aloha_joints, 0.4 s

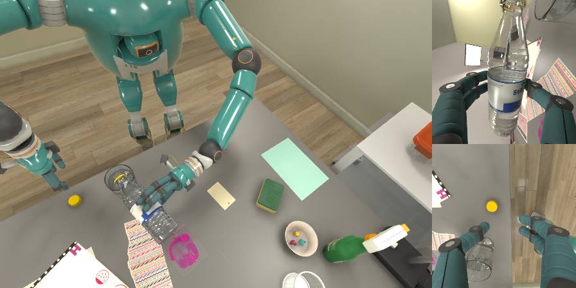R joints 111 74 -83 92 99 -84 -155, 559 -279 106, 0 -1 -100, -96 -29 1, 50, tips 0 -34 146, 12 33 147, -12 34 147. L joints 101 39 -96 63 -114 -32 -150, 713 -68 122, 48 -88 1, -8 -5 -100, 53, tips 0 39 145, 12 -31 146, -12 -31 146. Torso joints 382. Camera 910 -1 690, -49 24 -84, 31 95 9
[1.769, 0.685, -1.681, 1.108, -1.998, -0.550, -2.612, 0.42, 0.000, 0.039, 0.145, 0.012, -0.031, 0.146, -0.012, -0.031, 0.146, 1.940, 1.288, -1.446, 1.601, 1.727, -1.459, -2.704, 0.40, 0.000, -0.034, 0.146, 0.012, 0.033, 0.147, -0.012, 0.034, 0.147, 0.382]

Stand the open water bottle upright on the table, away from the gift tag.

[1.767, 0.689, -1.673, 1.118, -1.997, -0.545, -2.632, 0.30, 0.000, 0.024, 0.143, 0.012, -0.022, 0.144, -0.012, -0.022, 0.144, 1.940, 1.289, -1.446, 1.603, 1.727, -1.459, -2.704, 0.40, 0.000, -0.034, 0.146, 0.012, 0.033, 0.147, -0.012, 0.034, 0.147, 0.382]
